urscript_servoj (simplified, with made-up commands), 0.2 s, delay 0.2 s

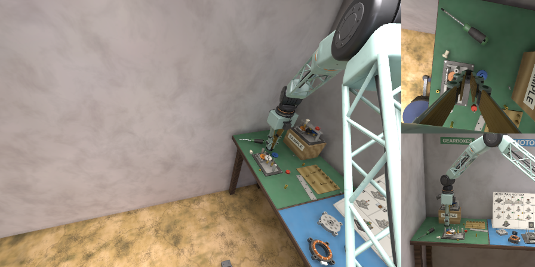R joints -16 50 85 0 43 -30, 890 256 922, 2 1 -100, 72 -69 1, 13. Torso joints 158. Camera 53 255 1598, 66 41 -63, 53 -85 0
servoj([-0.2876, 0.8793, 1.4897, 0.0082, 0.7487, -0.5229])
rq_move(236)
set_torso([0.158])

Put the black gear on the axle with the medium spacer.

servoj([-0.2956, 0.7903, 1.6765, -0.0016, 0.6760, -0.5156])
rq_move(244)
